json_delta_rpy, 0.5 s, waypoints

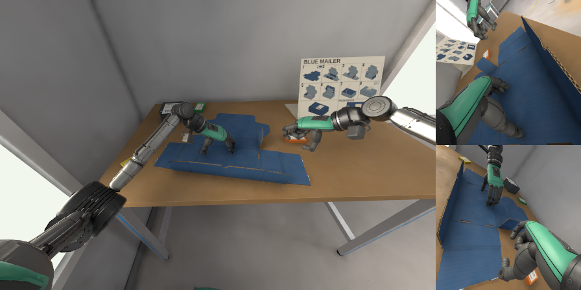R 589 -175 77, 10 15 -98, 51 84 17, 28, tips 16 17 106, 16 76 108, 6 44 74, -10 40 66, -21 39 59. L 577 103 15, 12 1 -99, -25 97 -2, 93, tips 13 9 123, 20 -99 125, 4 -98 125, -13 -100 122, -28 -98 106. Base. Camera 151 15 419, 75 16 -65, 18 -98 -3

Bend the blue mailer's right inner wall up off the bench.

{"right": {"position": {"x": -23.0, "y": -33.2, "z": -58.8}, "rotation": {"roll": -2.3, "pitch": 2.3, "yaw": 1.9}, "thumb": {"thumb_x": -0.1, "thumb_y": 0.1, "thumb_z": 0.0}, "index": {"index_x": 0.0, "index_y": 0.1, "index_z": 0.0}, "middle": {"middle_x": 0.0, "middle_y": -0.1, "middle_z": -0.5}, "ring": {"ring_x": 0.0, "ring_y": 0.0, "ring_z": 0.1}, "little": {"little_x": 0.2, "little_y": 0.1, "little_z": 0.0}}, "left": {"position": {"x": 0.5, "y": 2.7, "z": -21.3}, "rotation": {"roll": -0.5, "pitch": 0.8, "yaw": -0.2}, "grip": 0.93, "thumb": {"thumb_x": 2.1, "thumb_y": -4.3, "thumb_z": 1.2}, "index": {"index_x": 0.9, "index_y": 0.2, "index_z": 0.1}, "middle": {"middle_x": 0.0, "middle_y": -1.1, "middle_z": 0.2}, "ring": {"ring_x": 0.0, "ring_y": 0.3, "ring_z": -0.1}, "little": {"little_x": -0.2, "little_y": -1.7, "little_z": -0.2}}}
